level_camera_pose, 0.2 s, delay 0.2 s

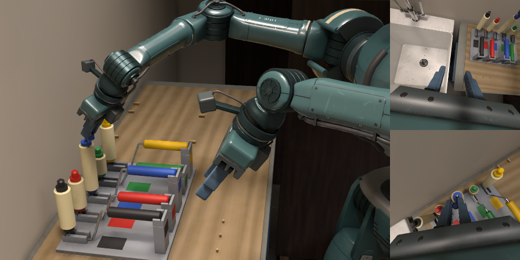R -258 578 1077, -47 84 28, 50 -1 87, 15. L 12 484 714, -52 84 14, 27 0 96, 44. Base. Camera 807, -1 48 88, 100 2 0
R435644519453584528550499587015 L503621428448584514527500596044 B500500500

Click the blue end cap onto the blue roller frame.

R434644521453584528550499587000
